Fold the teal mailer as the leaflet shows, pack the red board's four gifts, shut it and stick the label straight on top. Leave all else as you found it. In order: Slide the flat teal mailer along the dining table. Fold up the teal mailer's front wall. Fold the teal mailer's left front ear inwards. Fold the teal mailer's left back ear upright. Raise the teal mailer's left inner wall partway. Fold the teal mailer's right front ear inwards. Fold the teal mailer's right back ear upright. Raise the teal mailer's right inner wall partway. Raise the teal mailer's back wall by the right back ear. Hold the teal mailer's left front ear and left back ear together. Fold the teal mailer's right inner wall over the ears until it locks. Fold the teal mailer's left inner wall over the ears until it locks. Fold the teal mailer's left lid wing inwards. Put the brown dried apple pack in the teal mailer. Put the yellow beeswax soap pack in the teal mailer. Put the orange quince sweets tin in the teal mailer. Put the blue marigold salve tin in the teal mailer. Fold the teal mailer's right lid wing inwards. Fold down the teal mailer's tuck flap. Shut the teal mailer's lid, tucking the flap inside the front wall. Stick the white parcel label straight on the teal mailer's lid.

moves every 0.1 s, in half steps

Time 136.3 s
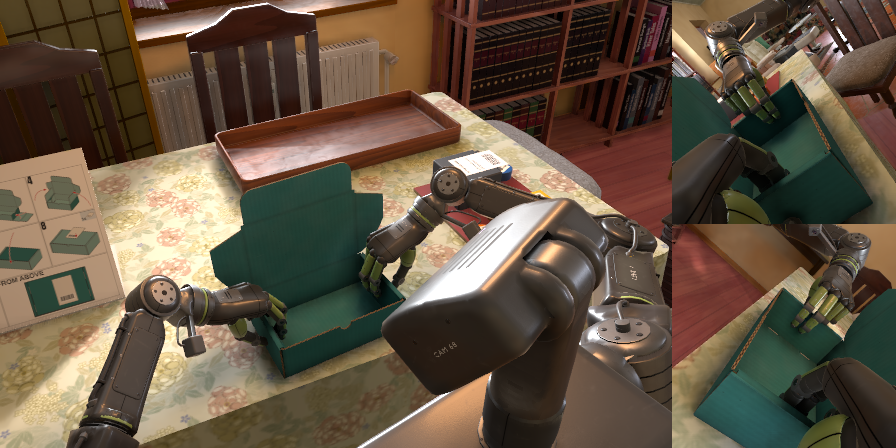C536 R515689460481598493412480457021t515528625i523565625m507565626r490540566l479539559e607656440 L462689431529594517418534454014t515463623i524435626m506434625r490456557l478459551e422667343

L492500497510498484500
L495500497505500488500
Rr500500502
hold
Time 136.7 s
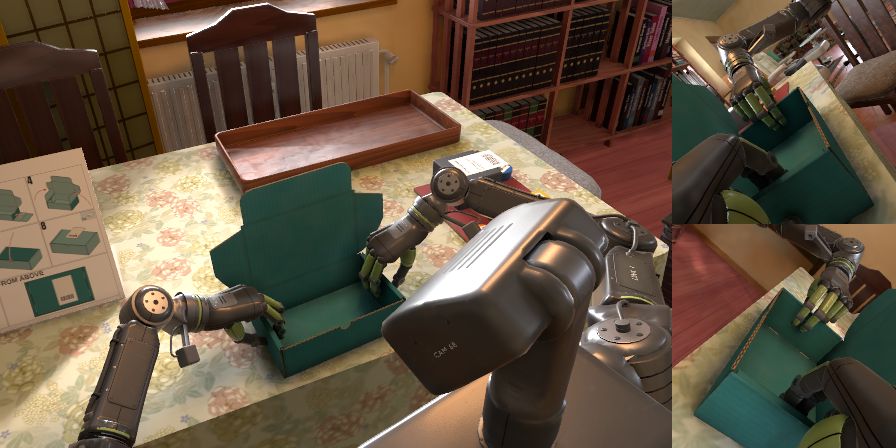C536 R515689460481598493412480457021t515528625i523565625m507565626r490540566l479539559e607656440 L462689431535592520420540455013t515463622i524436626m506435625r490456557l478459551e422670341

hold
hold
L498508501494498508500t503476490i498518494m500515493
L501514502487498519500t502480492i498516494m500513494
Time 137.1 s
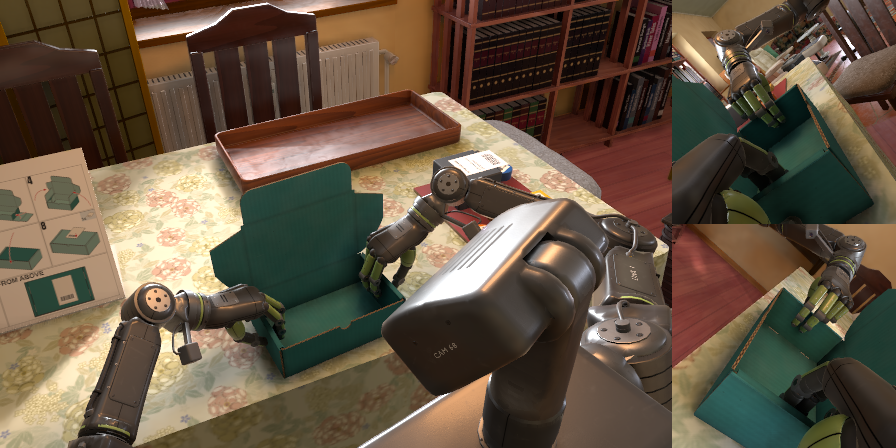C536 R515689460481598493412480457021t515528625i523565625m507565626r490540566l479539559e607656440 L462689431532593520419538455012t515463622i524436626m506435625r490457556l478459551e422669341

L503522503483500526500t502483493i498514495m500512495
L504530502481500524500t501484494m499511495
L500532500486500518500t501485494i498512496m499510496
Lt502484494i498510497m499508497
